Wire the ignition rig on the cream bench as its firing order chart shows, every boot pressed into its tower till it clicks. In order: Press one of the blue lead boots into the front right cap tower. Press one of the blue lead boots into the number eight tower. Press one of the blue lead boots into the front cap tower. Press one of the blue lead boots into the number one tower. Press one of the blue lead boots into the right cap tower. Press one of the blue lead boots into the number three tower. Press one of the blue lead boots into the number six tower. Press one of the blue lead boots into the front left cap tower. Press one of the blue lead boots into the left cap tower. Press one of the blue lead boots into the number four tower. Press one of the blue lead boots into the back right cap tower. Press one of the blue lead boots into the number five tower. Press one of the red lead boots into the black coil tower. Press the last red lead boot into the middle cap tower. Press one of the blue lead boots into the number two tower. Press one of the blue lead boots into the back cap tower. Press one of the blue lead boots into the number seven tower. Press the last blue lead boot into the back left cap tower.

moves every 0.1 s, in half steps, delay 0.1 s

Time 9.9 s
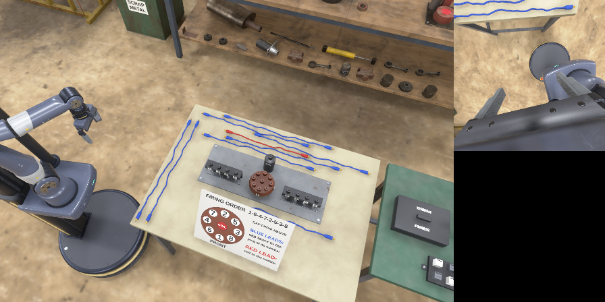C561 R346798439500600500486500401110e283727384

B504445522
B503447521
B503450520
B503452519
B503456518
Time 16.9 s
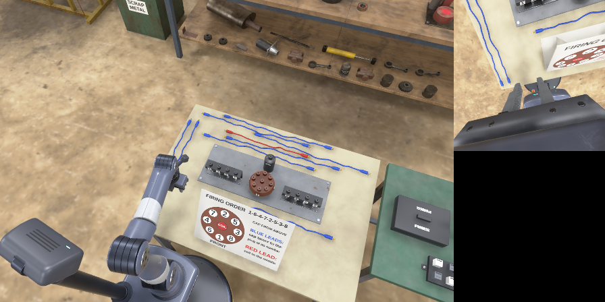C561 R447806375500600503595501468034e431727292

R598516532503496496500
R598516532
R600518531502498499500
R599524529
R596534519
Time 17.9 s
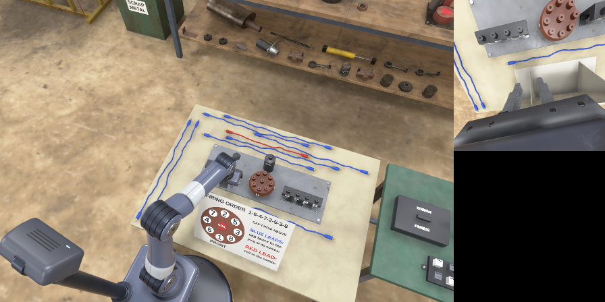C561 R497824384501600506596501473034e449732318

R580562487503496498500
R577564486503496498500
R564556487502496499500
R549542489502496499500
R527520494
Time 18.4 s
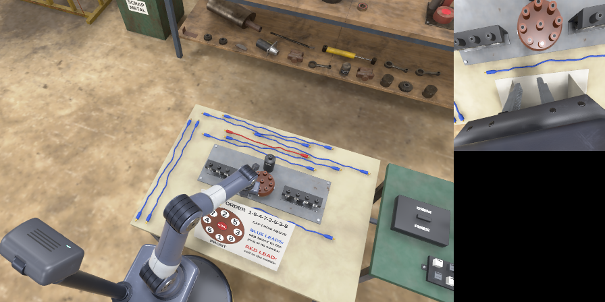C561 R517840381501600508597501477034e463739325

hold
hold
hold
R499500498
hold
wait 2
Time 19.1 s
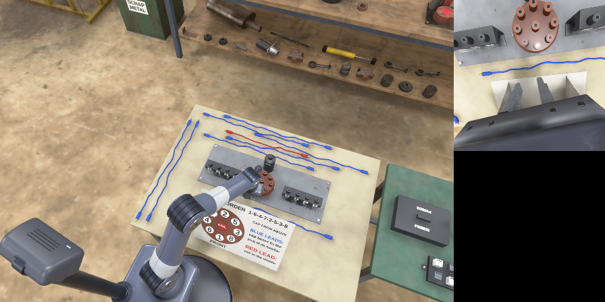C561 R519842381502600509597500478034e466740326

R483494503496508500500
R468488509492518502500
R455482514488524502500
R449480515486530503500
R443478516485532506500
R444478518486532508500
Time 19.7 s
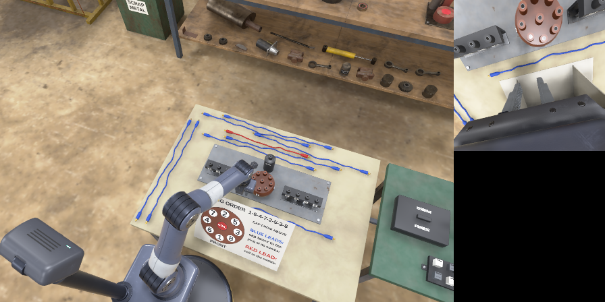C561 R511839384501600500592500461034e462739328

R444480518486532508500
R443480516485532511500
R444478518486532512500
R444478518488532511500
R444480518488532511500
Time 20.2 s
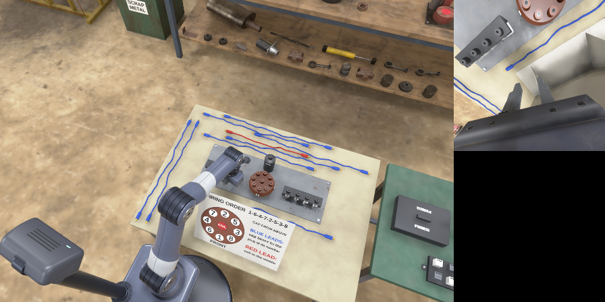C561 R495833389490599488576500435034e458740332

R442478519489532513500
R444480518489532513500
R444480518492530514500
R444478518492532514500
R444478518492532514500
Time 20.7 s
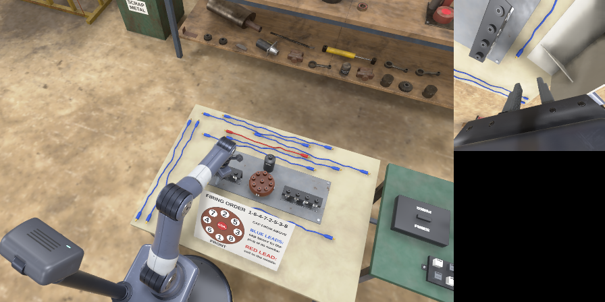C561 R480828395475595484553500416034e456741336

R444478518493532516500
R445478517495532516500
R444478518495532516500
R444478518495532516500
R446478519498532517500
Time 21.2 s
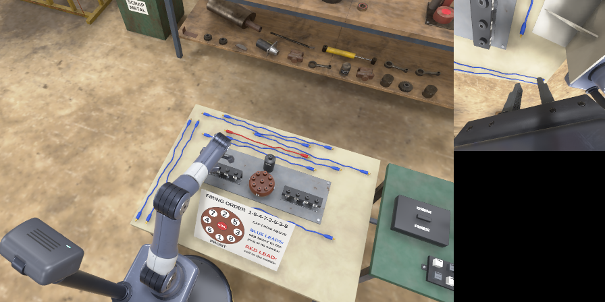C561 R464822400457590488526500403034e453741336

R446478519498532517500
R444478518500532516500
R444478518500532516500
R444478518501532518500
R446478519503532517500
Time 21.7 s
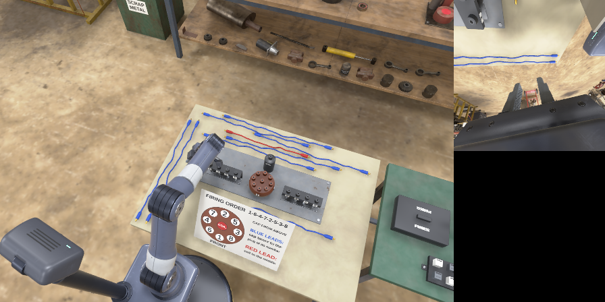C561 R448816407441581504493499400034e449738332

R446478519504532516500
R448478518504532516500
R456482516503528514500
R465486511503520510500
R481492506503510505500
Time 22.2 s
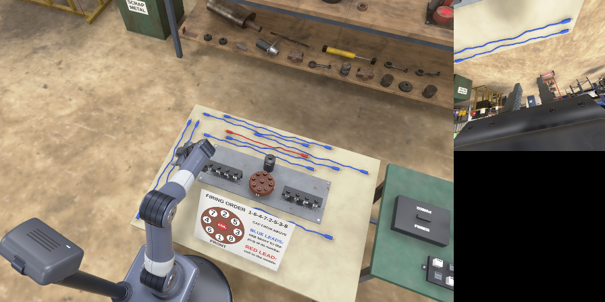C561 R435811412435573522468500405034e445735327

R496496500501504502500
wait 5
R501498497
hold
hold
hold
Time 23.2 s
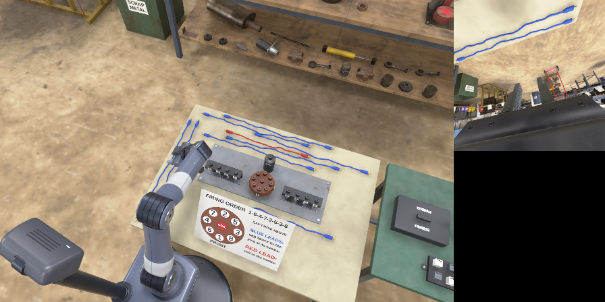C561 R433810412434571526463500407034e444734326

B500497500
B501487500
B502474501
B503461501
B503450501
B503444500
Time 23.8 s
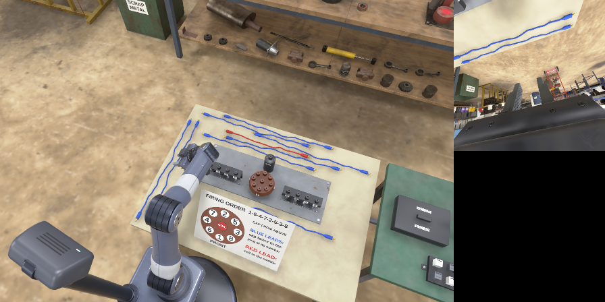C561 R442810409434571526463500407034e453734322

B504438501
B504438501
B504442501
B503447500
B503456500
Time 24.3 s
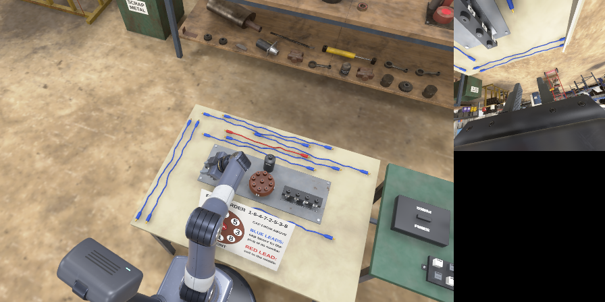C561 R473810399434571526463500407034e484734312

B502466500
B501479501
hold
hold
hold
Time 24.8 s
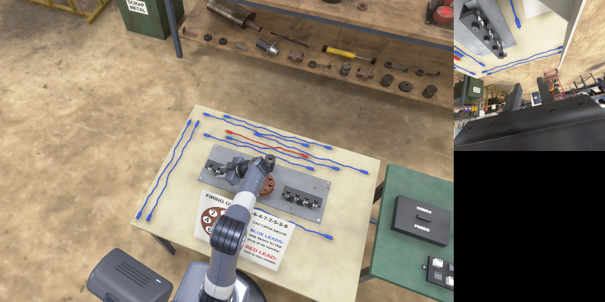C561 R487810394434571526464500407034e498734307

hold
hold
hold
R500522500499494498500
R498550501499490494500
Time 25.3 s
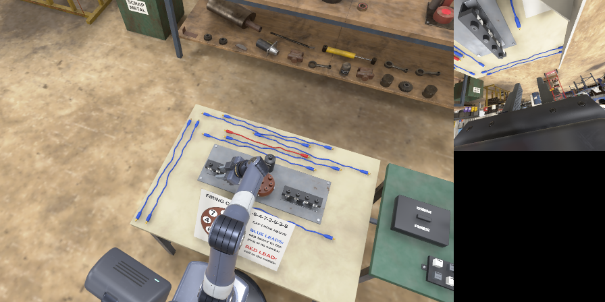C561 R487810394434571526464500407034e498734307

R498574505499488494500
R496586505499486494500
R497592506499486494500
R497594504499488494500
R499594503498488492500
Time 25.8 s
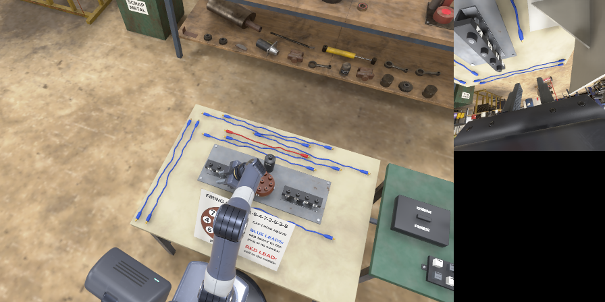C561 R486830396436575517475500403034e501740319

R497594504498486492500
R496592505500486491500
R497590504500486491500
R498588501500488491500
R500580500499492494500
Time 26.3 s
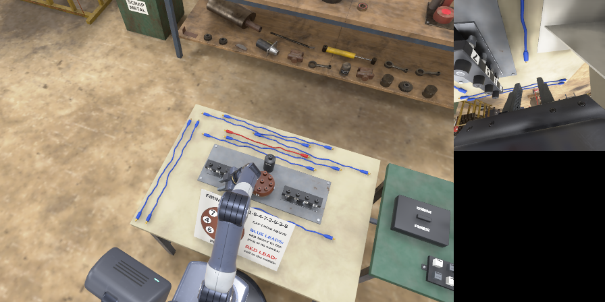C561 R485858398440580507489500401034e503754337

R501560497
R501546497
R501524497
hold
hold
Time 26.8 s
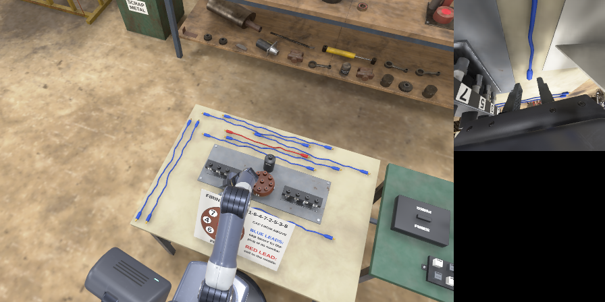C561 R485871398441581505491499400034e504760342

hold
hold
R477512499
R455526502
R449532503
R458530503
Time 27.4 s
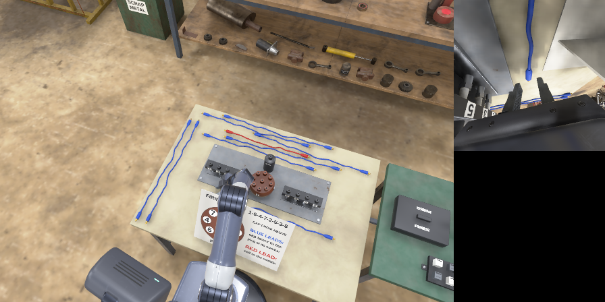C561 R479875399441581505491499400034e502761344

R472526499
R484520500
R493514499
R499508498
hold
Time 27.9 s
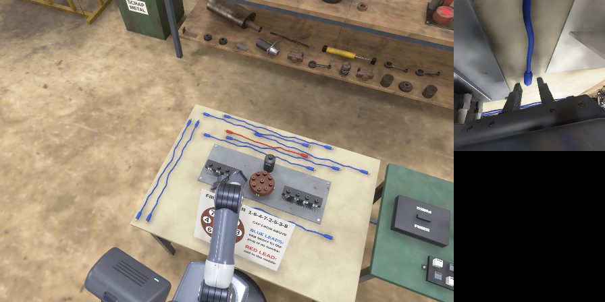C561 R473881399441581505491499400034e499765348

R501500497
hold
hold
R502504499
R502508499
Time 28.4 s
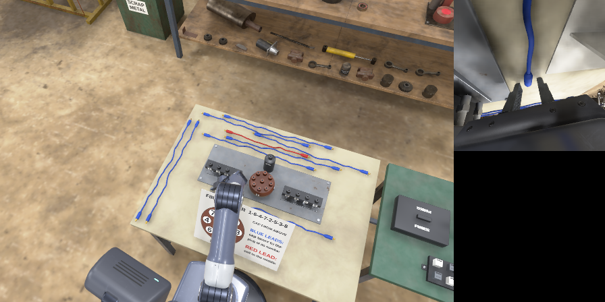C561 R473882399441581505491500400034e499765348

R499510498
R499510498
hold
hold
R501498497502502499466
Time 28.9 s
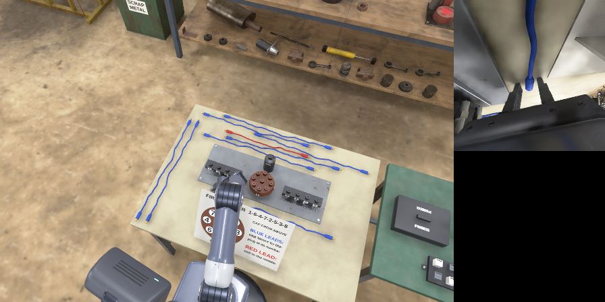C561 R473884399441581505491500400034e499767349

hold
hold
hold
hold
hold
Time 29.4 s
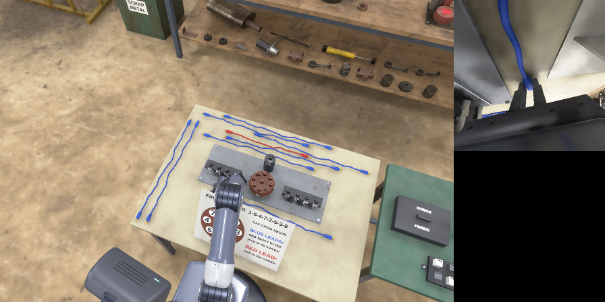C561 R473884399442581506490500401015e499767349

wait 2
R502480499
R506460499499500494500
R519448501499498482500
R529450502498498471500
R536458503496500463500
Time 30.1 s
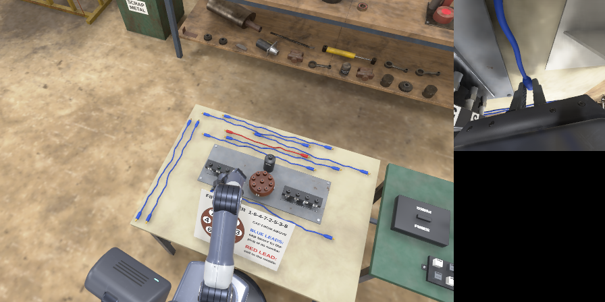C561 R476876400449586505490500400015e497761345

R539468501496500461500
R543470503496500461500
R543468503497500463500
R548466503497500463500
R549464502496500461500
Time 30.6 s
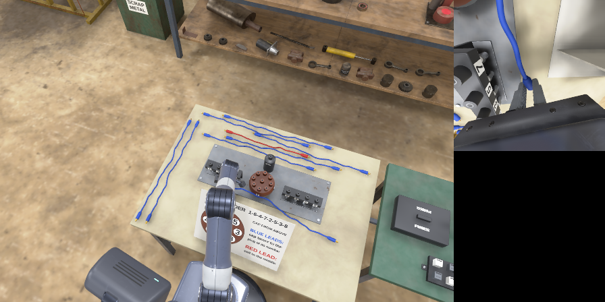C561 R487867401482598502490500401015e492753338

R551464501496500461500
R551464501496502461500
R553464500497502463500
R556462498497500463500
R560464496495500462500
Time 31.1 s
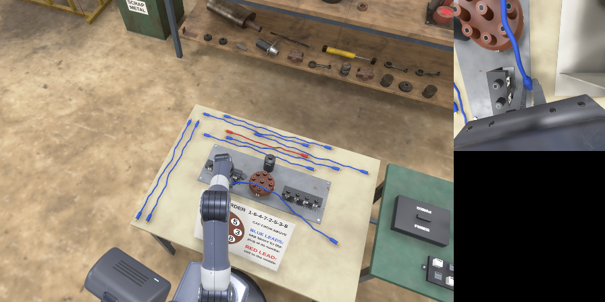C561 R501858401517599499489501401015e488749335

R562466493495500462500
R564468492496500461500
R565468489496502461500
R567470488495502462500
R568472487495500462500
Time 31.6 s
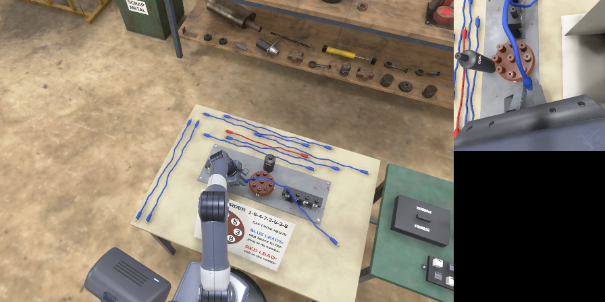C561 R517849400550587494488500401015e487749334

R568474487496500461500
R570478486496500461500
R569488484496500463500
R566498486496500468500
R548510492498500480500
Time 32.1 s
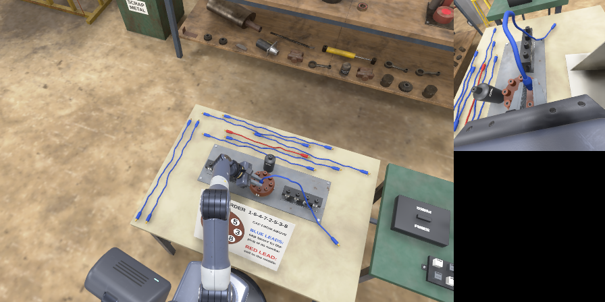C561 R536844396576564490487500401015e488751337

R528516493500500491500
R513512495
hold
hold
hold
R501508497499500498500
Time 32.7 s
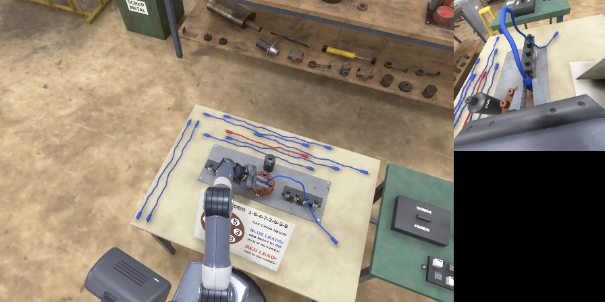C561 R541847396580559490487500401015e490754340

R502516499
R501518502500500496500
R501516502
R502514499
R501512497
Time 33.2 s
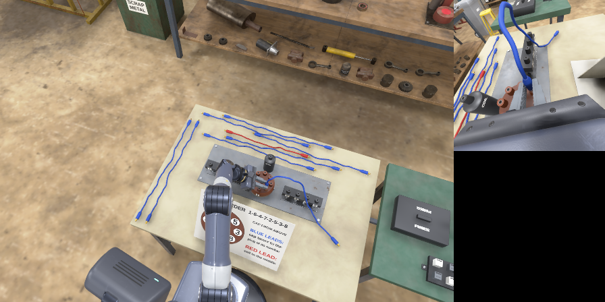C561 R542851396582557490487500401015e490757343

R501512497
R501510497
hold
hold
R501500497
R501494497
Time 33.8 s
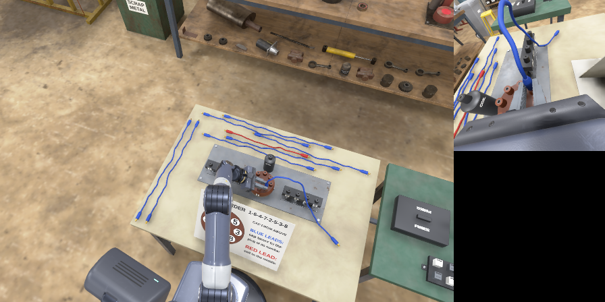C561 R542852396582556490487500401015e490759344

R503492496
R505494497
R503502498
R501508497
R501510497
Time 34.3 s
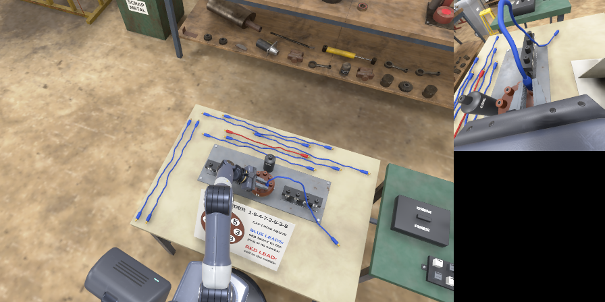C561 R542852396581557490487500401015e490758343

R501508497
R501506497
hold
hold
R501514497
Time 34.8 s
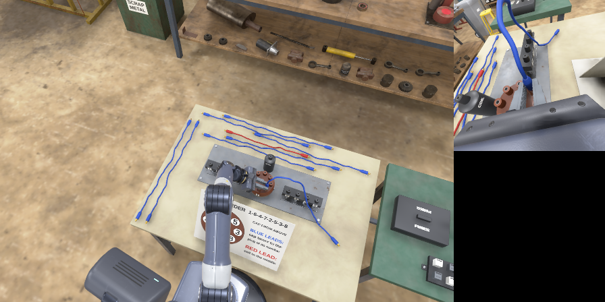C561 R542853396582557490487500401015e490759344

R501524497
R501526497
R501528497
R501524497
hold
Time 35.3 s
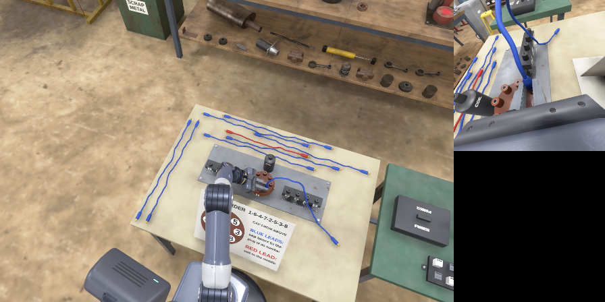C561 R542856396583555490487501401015e490761346

R501516497
R501506497
R501502497
R501498497
hold
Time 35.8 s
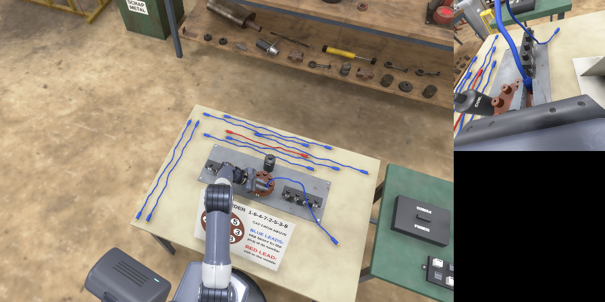C561 R542856396582556490488500401015e490760345

hold
hold
R501498497500500500512
hold
hold
hold
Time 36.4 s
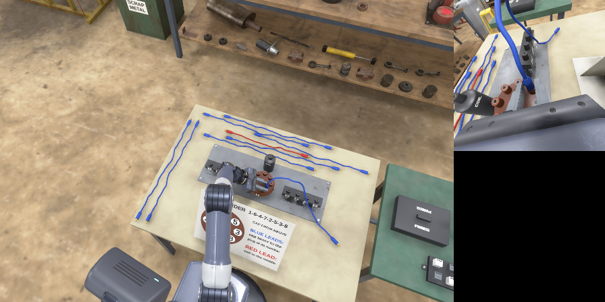C561 R542855396582557490488500401027e490760345

R499498498
R490490499
R478478501
R464464502
R457452501501498502507
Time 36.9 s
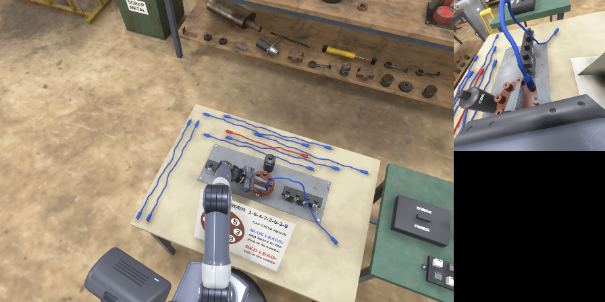C561 R539852396582557490488500401027e489759344

R456438499501492506500
R461430496500486512500
R479440491501480518500
R497458486500474521500
R508468482499472523500
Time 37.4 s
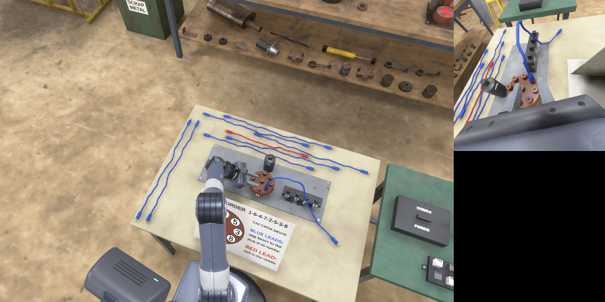C561 R530836396575566502503500400034e486744328

R511474483497472524500
R513476482497472524500
R513480479497470523500
R515484478494470522500
R517488477493470520500
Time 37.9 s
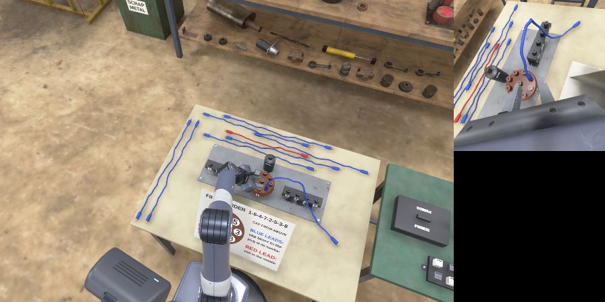C561 R533831391558580517528500404034e490736314

R520492475491470521500
R523496471491470521500
R526498472490470519500
R526502469489470517500
R530506467488470516500
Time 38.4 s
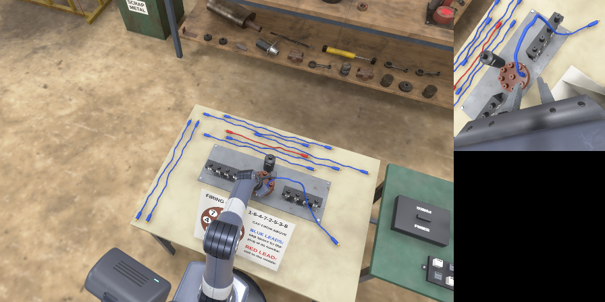C561 R538830384536590523553500415034e494732303

R533508468488470516500
R536510471485468515500
R539514471484468513500
R544516471484468513500
R545518470484468513500
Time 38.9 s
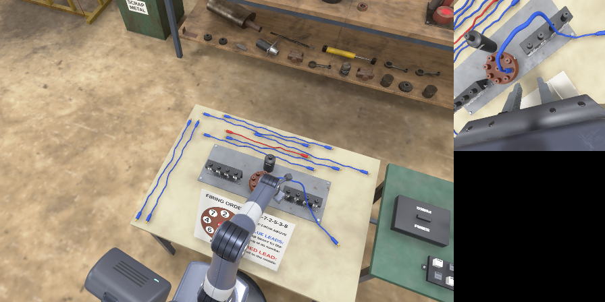C561 R548833376517597519575500434034e501732302

R548520471483468511500
R549522473483468510500
R550524475482468508500
R553524475482468508500
R554526474481470506500
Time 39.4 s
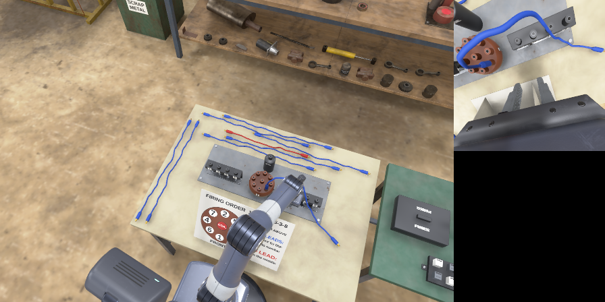C561 R561839369502600506591500460034e512737308

R556526473481470506500
R557526475480468504500
R556526478481468503500
R556526478480468502500
R556524478481468499500
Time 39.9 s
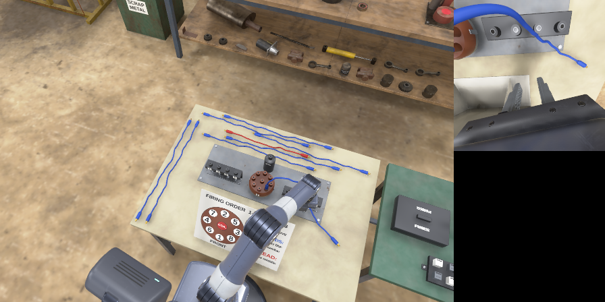C561 R576846362498599488599501488034e525747315

R556522481481470499500
R554520482481470499500
R553520484480468497500
R552516487479468496500
R550514491480468493500
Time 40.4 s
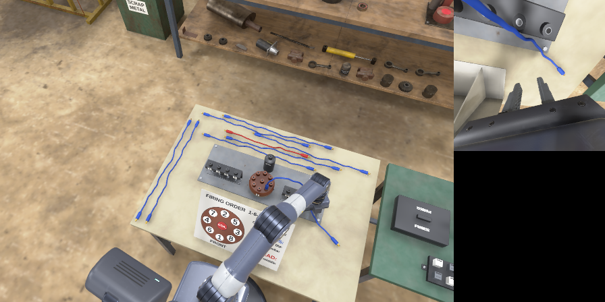C561 R593852357506595468598501520034e535759323

R548512492482470492500
R545512495482468492500
R546514497482468492500
R542530497483470491500
R539546496485474490500
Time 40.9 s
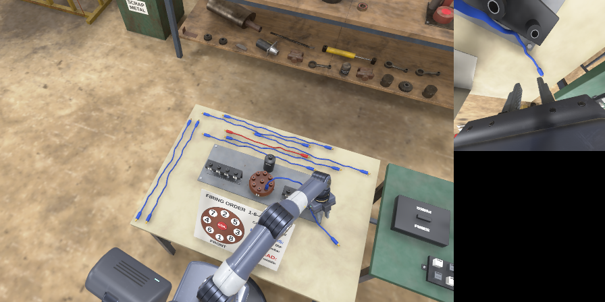C561 R605856356521588457589500545034e538766327

R524550498492484493500
R511544499496492497500
R501526497
hold
hold
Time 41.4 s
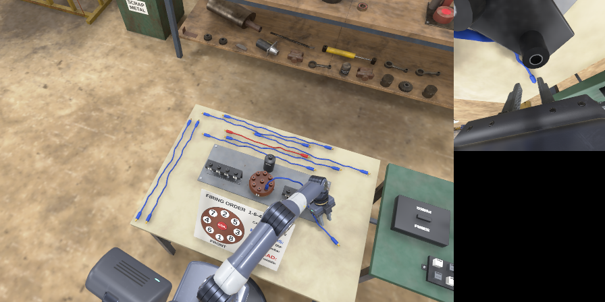C561 R609867356529584455584500554034e541773331

hold
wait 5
R515512473498498497500
R532528450495496496500
R543536437494494497500
R543536437494494497500
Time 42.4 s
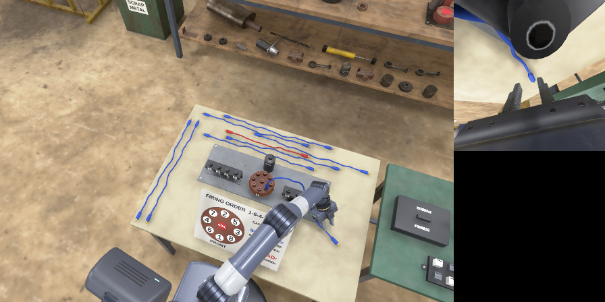C561 R614871349531583453583500556034e543774330

R537538443495494496500
R530538451495494496500
R521530468
R511524483
R503518494
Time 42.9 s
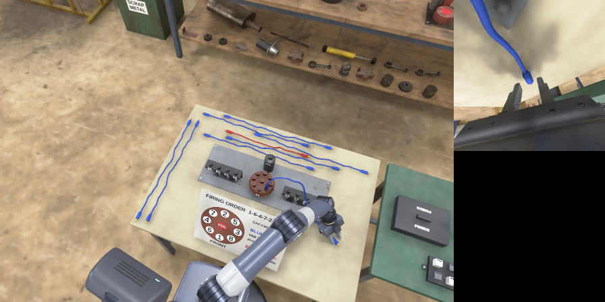C561 R622881337535580451580500559034e551780326

R501512497
R499504498
hold
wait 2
R499500498
R499504498500500500466
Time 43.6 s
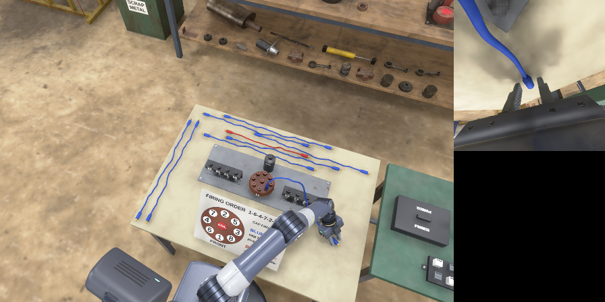C561 R622883337536580451580500559034e551781326

hold
hold
hold
hold
hold
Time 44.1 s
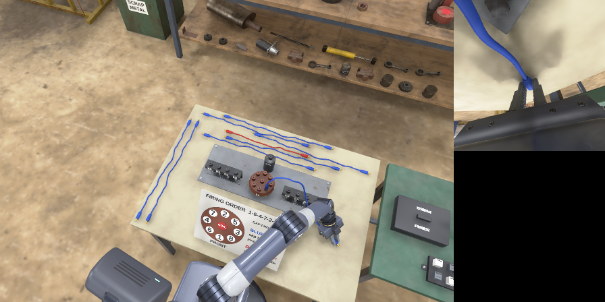C561 R622884337536580451580500559015e551781326

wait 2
R498478501503500501500
R496458505506502503500
R490450515515504510500
R485454527524504519500
R483462532531504522500
